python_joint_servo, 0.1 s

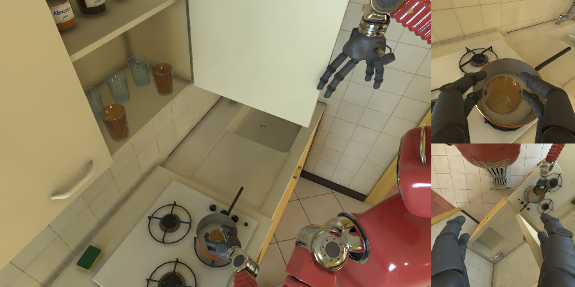R joints 160 -8 -117 48 -16 115 145, 321 62 1778, 0 0 -100, 0 100 0, 126, tips 18 -74 147, 18 74 147, -18 74 147, -18 -74 147. L joints -58 40 14 134 163 35 -26, 302 437 1128, 81 19 -55, 23 -97 0, 56, tips 18 36 147, 18 -36 146, -18 -38 147, -18 38 147. Torso joints 761. Camera -200 576 2232, 66 -18 -73, -27 -96 0
right.servo_j([2.786, -0.139, -2.041, 0.831, -0.279, 2.009, 2.539])
right.gripper.move(0.126)
right.move_thumb(0.018, -0.074, 0.147)
right.move_index(0.018, 0.074, 0.147)
right.move_middle(-0.018, 0.074, 0.147)
right.move_ring(-0.018, -0.074, 0.147)
left.servo_j([-1.013, 0.704, 0.251, 2.344, 2.850, 0.610, -0.446])
left.gripper.move(0.056)
left.move_thumb(0.018, 0.036, 0.147)
left.move_index(0.018, -0.036, 0.146)
left.move_middle(-0.018, -0.038, 0.147)
left.move_ring(-0.018, 0.038, 0.147)
torso.move(0.761)

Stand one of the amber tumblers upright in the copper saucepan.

right.servo_j([2.786, -0.138, -2.041, 0.830, -0.280, 2.010, 2.539])
left.servo_j([-1.015, 0.731, 0.220, 2.292, 2.782, 0.555, -0.379])
left.move_thumb(0.018, 0.036, 0.146)
left.move_middle(-0.018, 0.001, 0.134)
left.move_ring(-0.018, -0.002, 0.134)
